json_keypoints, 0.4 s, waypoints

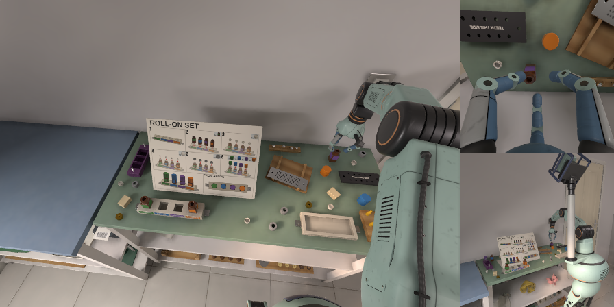R 637 -172 916, -1 1 -100, 47 88 0, 46, tips 0 -31 146, 27 15 146, -27 16 147. Base. Camera 44 218 1562, 62 7 -78, 11 -99 0
{"arm": {"points": [639.3, -173.1, 1035.6, 621.9, -200.8, 915.5, 653.0, -143.0, 915.6], "thumb": [0.0, -30.7, 146.2], "index": [26.8, 15.4, 146.5], "middle": [-26.7, 15.6, 146.6]}, "base": [0.0, 0.0, 0.000]}

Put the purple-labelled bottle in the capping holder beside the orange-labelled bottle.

{"arm": {"points": [654.7, -189.1, 1018.6, 638.5, -217.5, 898.6, 669.6, -159.5, 898.7], "thumb": [0.0, -31.3, 146.3], "index": [26.9, 15.4, 146.4], "middle": [-26.8, 15.7, 146.5]}, "base": [-0.1, 0.0, 0.000]}
